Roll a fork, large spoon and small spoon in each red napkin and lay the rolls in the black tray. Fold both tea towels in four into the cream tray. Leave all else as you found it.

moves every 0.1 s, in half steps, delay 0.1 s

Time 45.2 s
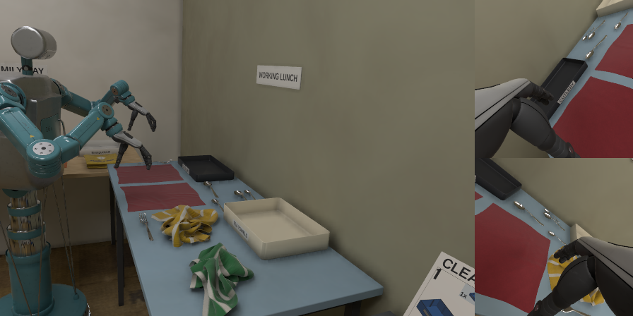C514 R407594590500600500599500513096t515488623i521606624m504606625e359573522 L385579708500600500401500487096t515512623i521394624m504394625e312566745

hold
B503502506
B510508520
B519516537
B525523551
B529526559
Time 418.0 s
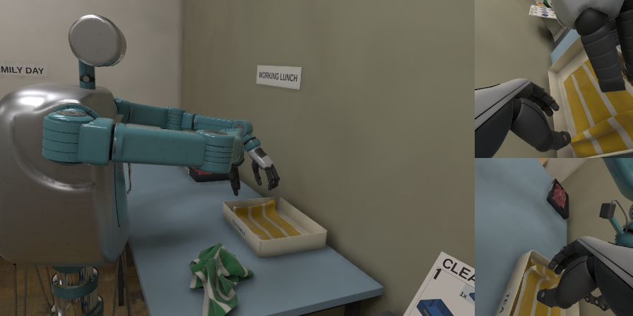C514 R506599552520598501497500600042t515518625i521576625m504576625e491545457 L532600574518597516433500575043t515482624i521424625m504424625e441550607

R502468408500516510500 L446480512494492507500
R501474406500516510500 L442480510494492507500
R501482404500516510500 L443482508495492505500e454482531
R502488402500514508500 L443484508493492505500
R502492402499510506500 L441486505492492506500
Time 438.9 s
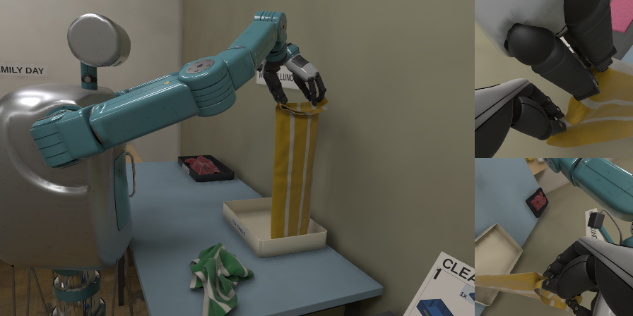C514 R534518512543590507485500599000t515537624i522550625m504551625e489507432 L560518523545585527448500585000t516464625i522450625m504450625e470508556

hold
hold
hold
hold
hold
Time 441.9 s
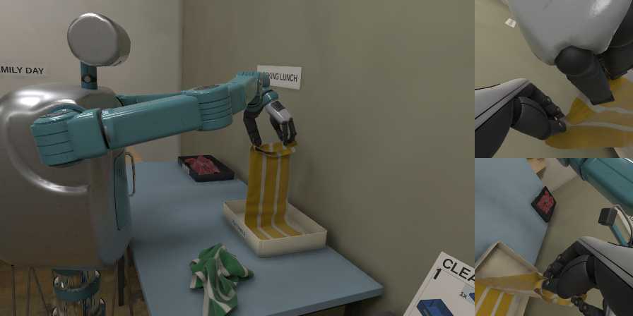C514 R520557547532595503490501599000t515537624i522550625m504551625e488520454 L545558557530593519445500584000t516464625i522450625m504450625e458534596

R487538532 L487536532497500504500
R489538531500502502500 L487536530497500504500e478512523
R487538530500502502500 L487538530
R488536528500502502500 L489538531499498504500
R490532525 L490534525499500504500
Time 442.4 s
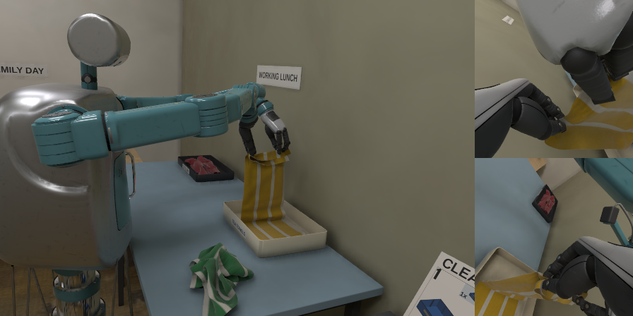C514 R516567555530595502491500600000t515537624i522550625m504551625e486525462 L542567566527595518445500583000t516464625i522450625m504450625e453538601

R493528521500502500500 L493528519
R494522515 L494520515498500502500
R497516510 L496514512
R497508506 L499506506
hold
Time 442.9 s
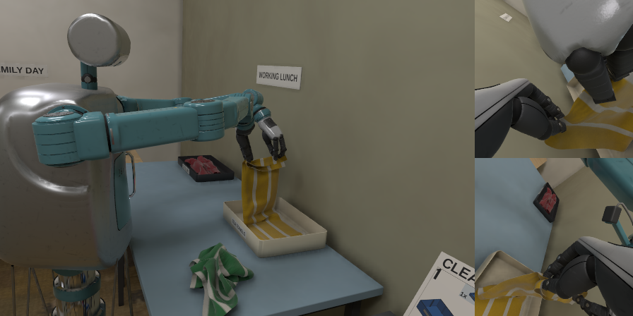C514 R515573558530595502492500600000t515537624i522550625m504551625e484528465 L540572569526595517445500584000t516464625i522450625m504450625e451540603

hold
R500498500500500502500
hold
R500500500
hold
hold
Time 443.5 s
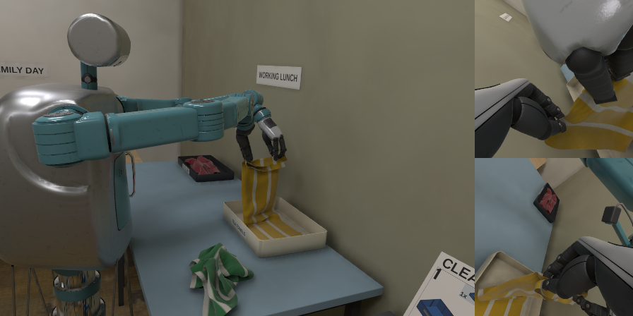C514 R515573559529596502492500600000t515537624i522550625m504551625e484528466 L540572569526595517445500584000t516464625i522450625m504450625e451541603

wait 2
R499502504 L497504504
R497506510 L497506510
R494510515500502500500 L494510515
R491514519 L493514519
R490520523 L490520523500500502500
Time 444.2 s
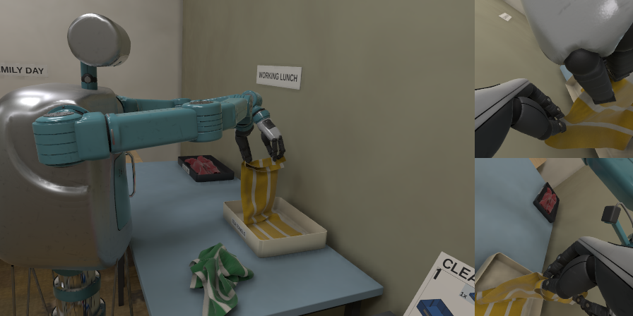C514 R514574561529596502493500600000t515537624i522550625m504551625e483529467 L539574571526595517445500584000t516464625i522450625m504450625e450541604

R490526523500502500500 L490526525
R490530523 L490530523498500502500
R493532521500502498500 L493530521498500502500
R494530515500502498500 L494528515
R495524509500502500500 L496526512500500502500
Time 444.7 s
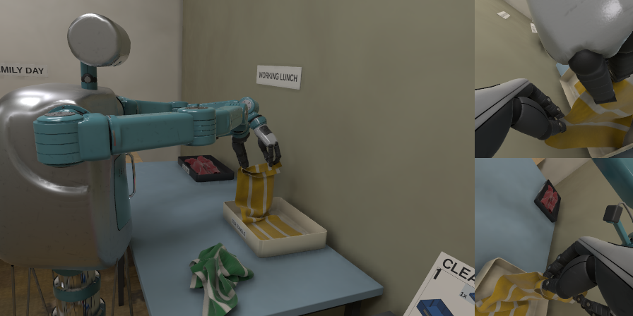C514 R511582567530596501495500600000t515537624i522550625m504551625e479534474 L537582577524596515445500584000t516464625i522450625m504450625e446545606

R497518504500502500500 L497520508
R500512502 L499514504500500502500
L500506502
hold
hold
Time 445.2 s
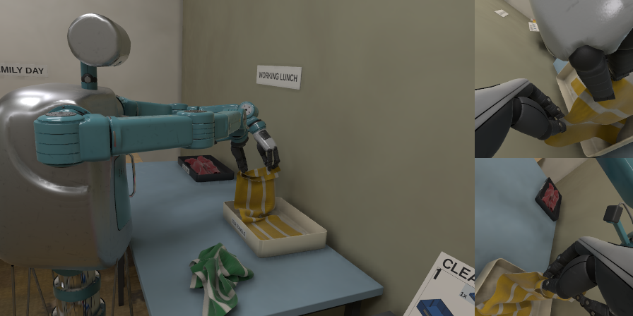C514 R511585567530596501495500600000t515537624i522550625m504551625e478536475 L536585578523596515445500584000t516464625i522450625m504450625e446546606

hold
R500496500 L500496500
R500492500 L500492500
R500486500 L500486500
R500482500 L500482498500500498500
R500478500 L500478498
R498476500500502500500 L500474500500500498500
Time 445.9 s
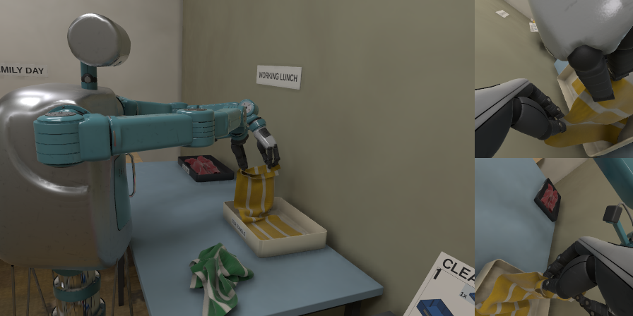C514 R511582567530595501495500600000t515537624i522550625m504551625e478534475 L537582578523596515445500584000t516464625i522450625m504450625e446545607

R498474500502502498500 L500472500502500498500
R500472500 L500472498502500498500
R500476500 L500476498
R500482500 L500482498500500498500
R500486500 L500486500
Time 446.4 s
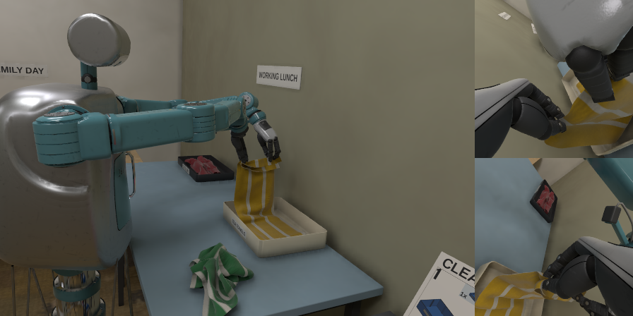C514 R511575567530595502496499600000t515537624i522550625m504551625e479530474 L537575578525595516445500584000t516464625i522450625m504450625e446543607

R500490500 L500488500
R500494500
hold
hold
hold
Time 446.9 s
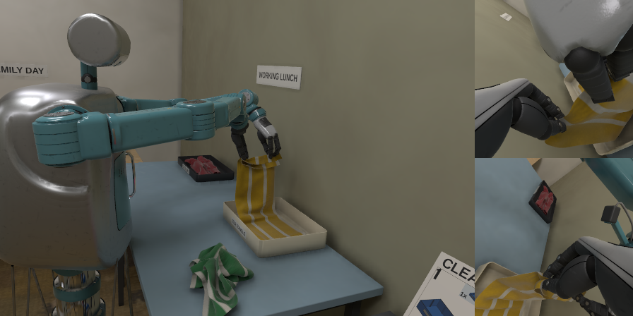C514 R511573567530595502496499600000t515537624i522550625m504551625e478530474 L537573578526595517445500584000t516464625i522450625m504450625e446542607

hold
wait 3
R500494500 L500494500
R500488500500500498500 L500488500
R498482500 L500482500500500498500e500484502
R500478500 L500478500
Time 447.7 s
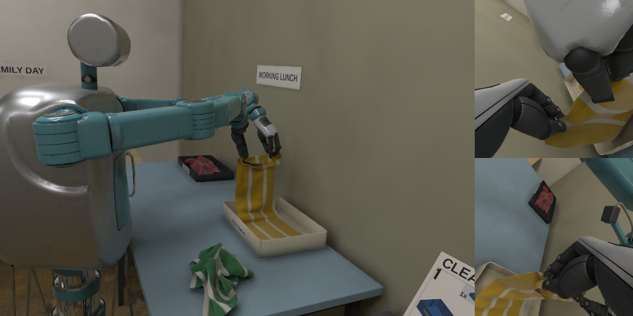C514 R511572567531595502496499600000t515537624i522550625m504551625e478529474 L537572578526595517445500584000t516464625i522450625m504450625e446541607

R500474500500500498500 L500474500502500498500
R500474500 L500474500
R500478500 L500478500
R500484500 L500484500500500498500
hold
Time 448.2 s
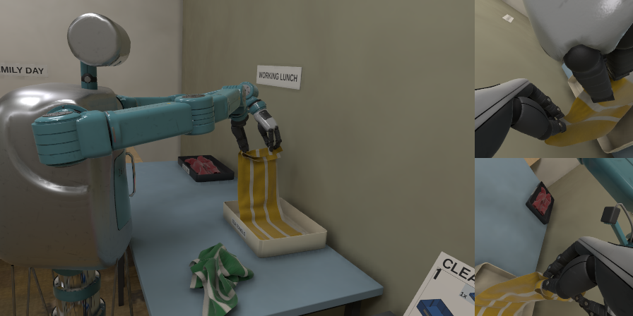C514 R511566567532595502496499600000t515537624i522550625m504551625e478526475 L537566578527595518445500584000t516464625i522450625m504450625e447538607

R500498500
L500500500
hold
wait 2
R500506500 L500506500
R500512500 L500512500
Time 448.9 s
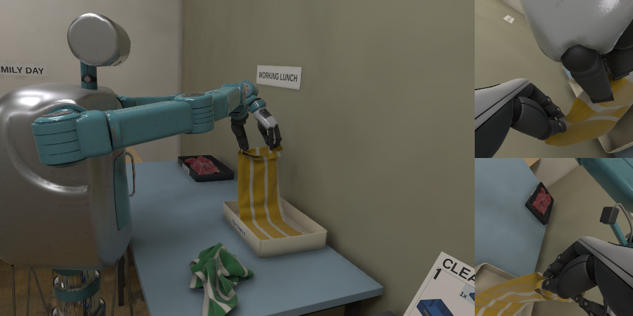C514 R511565567532595502496499600000t515537624i522550625m504551625e478525475 L537565578527595518445500584000t516464625i522450625m504450625e446538607

R500520500 L498520500500498502500
R500526500500500502500 L498526500
R500530500 L500530500
R500530500 L500528500
R500522500 L498522500498500502500
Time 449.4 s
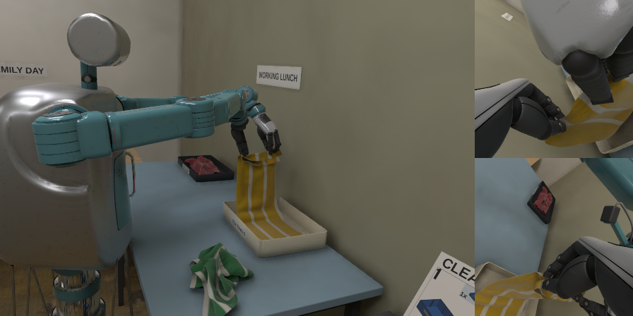C514 R511570567531595502496499600000t515537624i522550625m504551625e478529474 L536570578526595518445500583000t516464625i522450625m504450625e446540607

R500516500500500502500 L500516500
R500508500
L500504498
R500500500
hold
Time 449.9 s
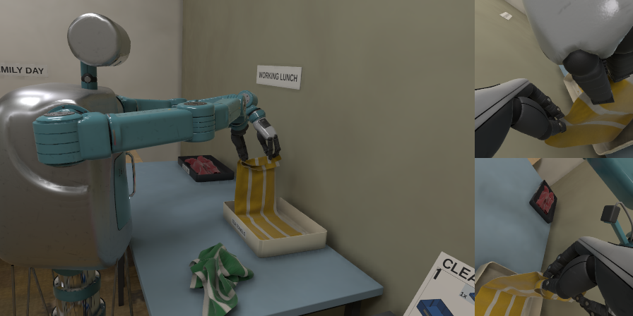C514 R511574567530595502496500600000t515537624i522550625m504551625e479531474 L536574578526595517445500583000t516464625i522450625m504450625e445542607

hold
R503502494 L503502494
R506506487500498500500 L506504489
R509510479500496502500 L509510479
R512514474500496502500 L512514474
R515518468500496502500e522502465 L515518468
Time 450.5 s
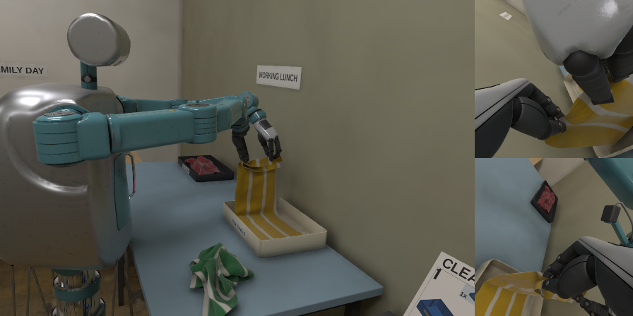C514 R512575565530595502495500600000t515537624i522550625m504551625e480531472 L537575575526595517445500583000t516464625i522450625m504450625e447542606

R518522462499496504500e524506465 L518520462
R520524461499496504500 L518524460
R518526460499496506500 L518526462500500502500
R518526462 L520526463
R518528462499498504500 L518528462
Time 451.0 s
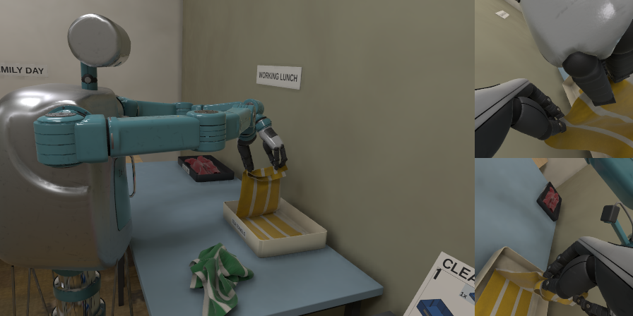C514 R517581556527596503491500600000t515537624i522550625m504551625e486534462 L542581566525595517445500583000t516464625i522450625m504450625e452545601

R520528465499498504500 L518530464
R520530465499496506500 L518530464e520506477
R517532466 L517532466498500502500
R515534466499498504500 L517532468
R515536468499500504500 L515536468
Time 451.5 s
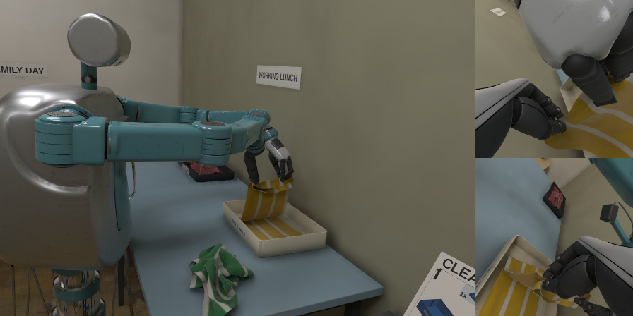C514 R521589546523597503489500599000t515537624i522550625m504551625e490540455 L547589557524596516445500583000t516464625i522450625m504450625e457547595

R515536470499500504500 L515536470
R515538470 L514538472
R514538472499498504500 L514538472500500502500
R514540474499498504500 L514540472
R514542474499498504500 L514540476
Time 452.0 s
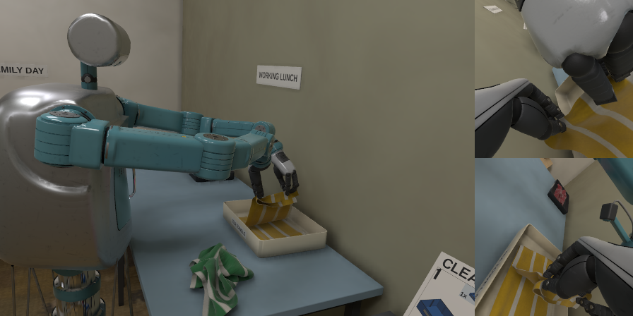C514 R525599538520598503488500599000t515537624i522550625m504551625e491546449 L551599549523596516445500583000t516464625i522450625m504450625e462552588

R514542476499498504500 L512542477
R511542479499500504500 L512544477498500500500
R511544481499500504500 L511544479
R511544481499498504500e496518501 L511544481500500502500
R508540485499498504500 L508538485
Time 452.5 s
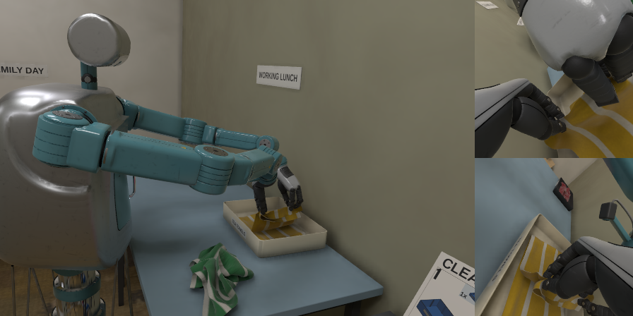C514 R529611532516599503487499599000t515537624i522550625m504551625e490554447 L554611542522596515445500583000t516464625i522450625m504450625e465558578

R506534489 L506532489
R503524492500500502500 L503524492
R505516495 L503518494
R503510496500500502500
hold
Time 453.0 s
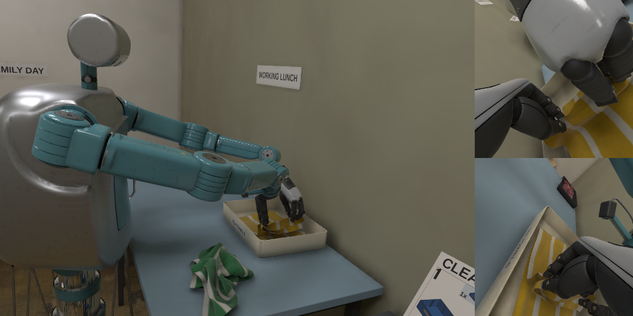C514 R530618529514599503486499599000t515537624i522550625m504551625e489557448 L555618540522596515445499583000t516464625i522450625m504450625e466560574

L500500502
hold
hold
hold
R500500498 L503502496
R503502494 L503504494
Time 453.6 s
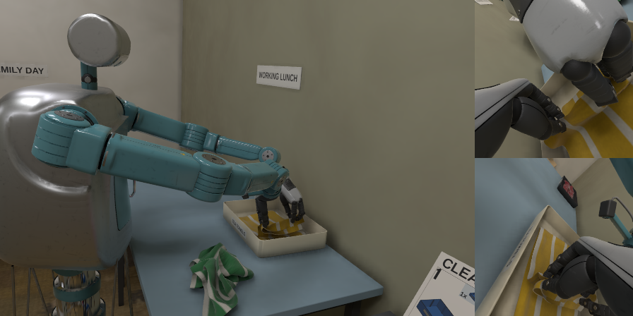C514 R530618529513599502486500599000t515537624i522550625m504551625e489557448 L555618540522596515445500583000t516464625i522450625m504450625e467560573

R506506489 L503506490
R506510485 L504510488
R507514483 L504514486
R509518483 L504518488
R508522485 L503522490
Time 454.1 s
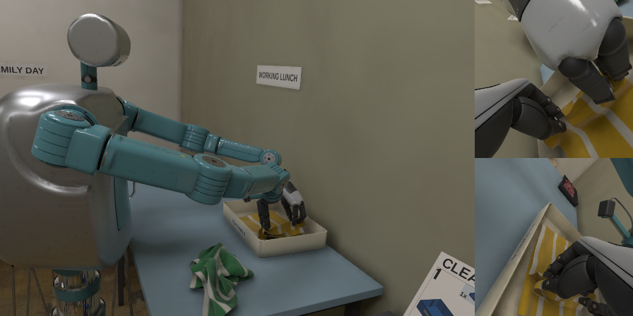C514 R531620526514599502486500599000t515537624i522550625m504551625e489559446 L556620537522596515445500583000t516464625i522450625m504450625e467561570

R506524487 L503524492
R504520488 L503522494
R503518492 L503516496
R503514494 L500512500
R500512498 L500510500
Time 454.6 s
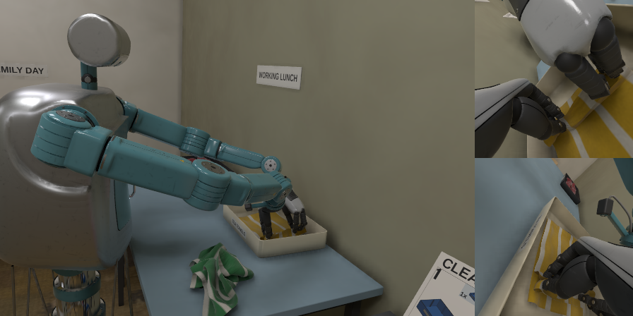C514 R533626523513599503486499599000t515537624i522550625m504551625e488562446 L557626535522596515445500583000t515464625i522450625m504450625e468563565

hold
L500508502
hold
hold
hold
L502500500500500500500
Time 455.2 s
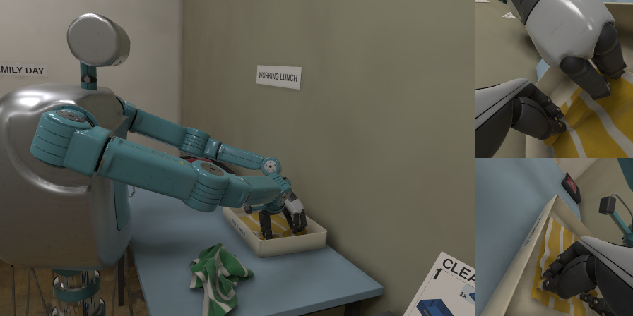C514 R533627523514599502486499599000t515537624i522550625m504551625e487562446 L557626535522596515445500583000t515464625i522450625m504450625e468563565

hold
hold
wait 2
L500500500
hold
hold
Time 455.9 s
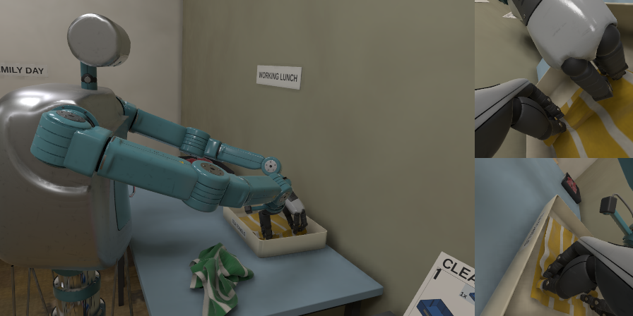C514 R533627523514599502486500599000t515537624i522550625m504551625e487562446 L557626535522596515445500583000t515464625i522450625m504450625e468563565

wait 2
Rt503519492i498490495m500498497 Lt502479491i497510495m500502498
Rt501501498i499508500m500511500 Lt500498498i499493500m500488501
Rt501484500i500521500m500518500 Lt500515500i500479501m500479501
Rt501479501i500524500m500522501 Lt501519500i501476500m500482500
Rt500480501i500520500m500518501 Lt500519500i500480499m500484500
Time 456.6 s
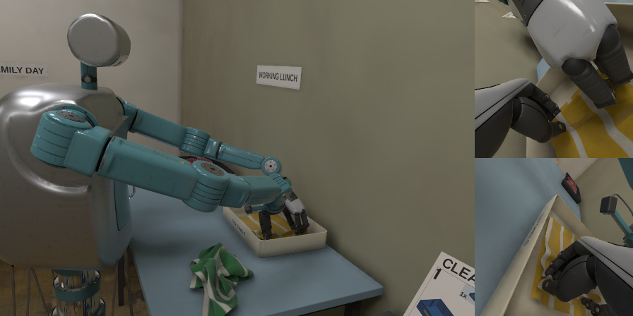C514 R533627523513599502486500599016t515531624i521562625m504563624e487562446 L557626535522596515445500583017t515469624i521438626m504436625e468563565

Rt500491500i500509500m500512500 Lt500509500i500491499
Rt500498500m500504500 Lt500503500
Rm500499500 Lm500499500
hold
Li500501500
hold
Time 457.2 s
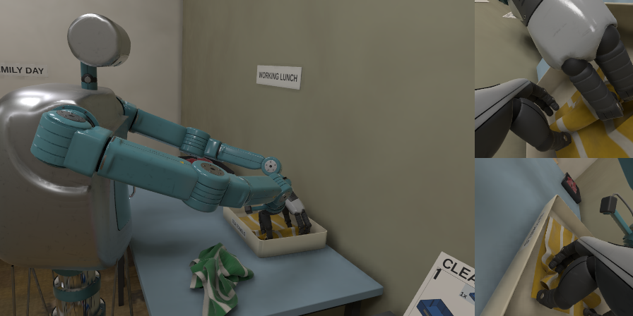C514 R533627523513599502486499599043t515518624i521576625m504575625e487562446 L557626535522596515445500583043t515482624i521425625m504425625e468563565

hold
R500494500 L499498504
R500486500 L497494506500500502500
R500476498500498500500 L495484505
R500468498 L495474503498500502500
R499460496498500500500 L495464505498498502500
